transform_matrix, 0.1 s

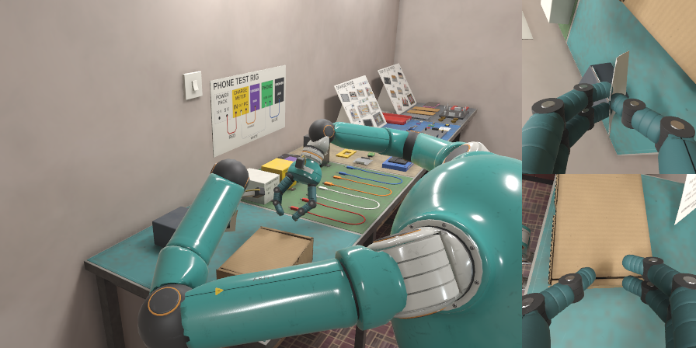R 474 -129 133, 7 63 -77, 97 13 19, 26, tips 0 -22 145, 12 21 147, -12 20 147. L 557 38 184, 53 -55 -64, -43 47 -77, 0, tips 0 9 144, 12 -5 146, -12 -4 146. Base. Camera -35 772 630, 52 -78 -35, -84 -55 -1
right matrix: -0.215 0.974 0.066 0.474 0.764 0.126 0.633 -0.129 0.608 0.186 -0.772 0.133; gripper: 0.026; thumb: 0.000 -0.022 0.145; index: 0.012 0.021 0.147; middle: -0.012 0.020 0.147
left matrix: -0.728 -0.433 0.532 0.557 -0.686 0.473 -0.553 0.038 -0.012 -0.768 -0.641 0.184; gripper: 0.000; thumb: 0.000 0.009 0.144; index: 0.012 -0.005 0.146; middle: -0.012 -0.004 0.146
base: 0.000 0.000 0.000

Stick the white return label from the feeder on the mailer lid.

right matrix: -0.215 0.974 0.065 0.474 0.764 0.127 0.632 -0.129 0.608 0.186 -0.772 0.133; index: 0.012 0.021 0.146; middle: -0.012 0.021 0.147
left matrix: -0.873 -0.295 0.389 0.517 -0.488 0.526 -0.696 0.037 0.001 -0.798 -0.603 0.187; thumb: 0.000 0.002 0.141; index: 0.012 0.002 0.143; middle: -0.012 0.002 0.143
